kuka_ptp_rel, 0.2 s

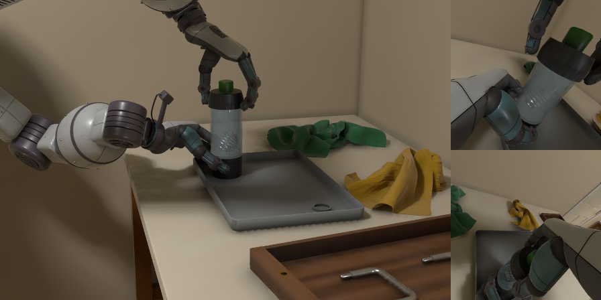R joints -30 143 59 109 74 -89 120, 761 -192 178, -1 0 -100, 63 -78 0, 81, tips 22 7 153, 29 110 155, 5 107 154. L joints 74 4 -68 102 -21 -100 139, 752 -192 36, 71 -41 -58, -50 -87 0, 62, tips 21 -16 153, 30 -98 154, 6 -99 155. Torso joints 360. Camera 136 -1519 498, 41 87 -29, 91 -42 0

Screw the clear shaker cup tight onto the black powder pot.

R: PTP_REL {A1 0.87, A2 -4.91, A3 -0.43, A4 3.48, A5 -5.37, A6 10.63, A7 -16.45}
R: GRIP(89.3)
R: SET_thumb({thumb_x -1.0, thumb_y 0.3, thumb_z 0.1})
R: SET_middle({middle_x 0.5, middle_y 1.7, middle_z 0.0})
L: PTP_REL {A1 0.05, A2 0.03, A3 0.08, A4 0.04, A5 0.06, A6 0.01, A7 -0.05}
L: GRIP(47.1)
SET_torso({t1 -0.8})
